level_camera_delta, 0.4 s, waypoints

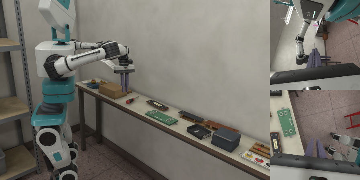R -47 510 1391, 7 98 -16, -92 0 -38, 14. L -206 331 1542, 16 16 -97, -29 95 11, 0. Base. Camera 1518, 1 34 94, 100 -4 0

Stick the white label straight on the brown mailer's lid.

R500500502501500500500 L501500500500500500499 B547504599
